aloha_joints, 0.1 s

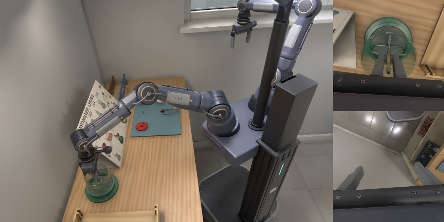R joints 2 4 15 98 -21 83 16, 381 -230 338, 0 0 -100, 0 100 0, 110. L joints 66 49 -43 44 32 75 -30, 139 797 107, 0 0 -100, -90 43 0, 17. Torso joints 580. Base. Camera -600 794 1001, 68 -34 -65, -50 -86 -7
[1.154, 0.848, -0.747, 0.771, 0.565, 1.316, -0.524, 0.16, 0.031, 0.066, 0.254, 1.713, -0.360, 1.454, 0.284, 1.00, 0.580, 0.000, 0.000, 0.000]

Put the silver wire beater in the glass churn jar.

[1.154, 0.847, -0.747, 0.774, 0.565, 1.315, -0.525, 0.20, 0.031, 0.066, 0.254, 1.713, -0.360, 1.453, 0.282, 1.00, 0.580, 0.000, 0.000, 0.000]
